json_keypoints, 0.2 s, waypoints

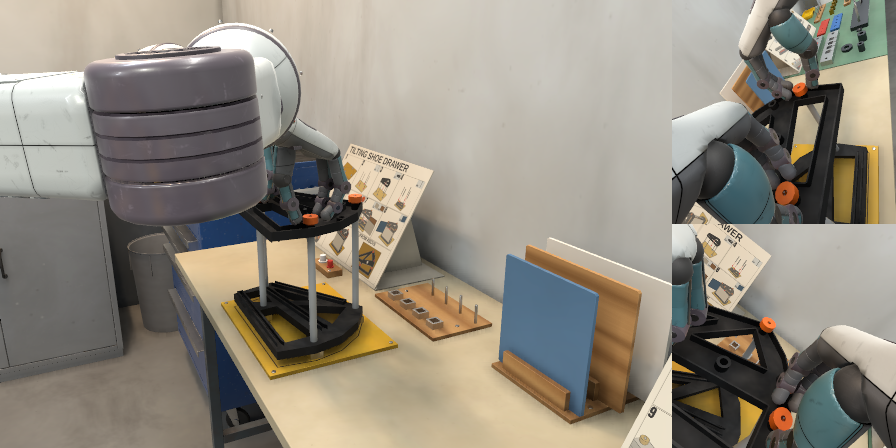R 679 -106 279, 0 -2 -100, 99 11 -1, 29, tips 21 33 153, 34 82 155, 9 84 154. L 645 76 278, -1 0 -100, -61 79 1, 29, tips 22 -34 153, 34 -83 155, 9 -83 154. Base. Camera 330 -981 547, 40 87 -30, 91 -42 -1
{"right": {"points": [679.8, -104.2, 398.7, 654.8, -109.0, 278.8, 704.0, -103.4, 278.5], "thumb": [20.9, 33.1, 153.0], "index": [33.6, 81.9, 154.6], "middle": [9.2, 84.0, 154.4]}, "left": {"points": [646.8, 75.2, 398.1, 630.4, 94.9, 278.3, 660.2, 56.3, 277.8], "thumb": [21.7, -33.7, 153.3], "index": [33.5, -82.9, 155.0], "middle": [9.1, -83.0, 154.4]}, "base": [0.0, 0.0, 0.000]}

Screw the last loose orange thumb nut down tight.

{"right": {"points": [679.5, -106.5, 398.6, 658.5, -118.4, 278.7, 700.5, -95.8, 278.6], "thumb": [21.2, 33.2, 153.1], "index": [34.0, 81.8, 154.6], "middle": [9.2, 82.5, 154.3]}, "left": {"points": [645.3, 73.7, 398.4, 624.2, 86.4, 278.5, 665.3, 61.9, 278.2], "thumb": [22.1, -33.5, 153.2], "index": [33.5, -82.0, 154.9], "middle": [9.2, -82.9, 154.4]}, "base": [0.0, -0.1, 0.000]}
